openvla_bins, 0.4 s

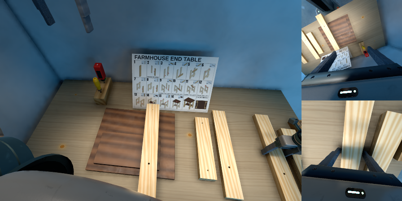R 648 275 772, 0 60 80, 99 9 -7, 94. L -244 -229 437, 0 60 80, -95 -25 20, 128. Base. Head 19 53. Camera 802, 0 -60 -80

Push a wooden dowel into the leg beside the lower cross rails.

128 122 120 128 128 128 188 128 128 128 128 128 128 255 128 128 128 128 128
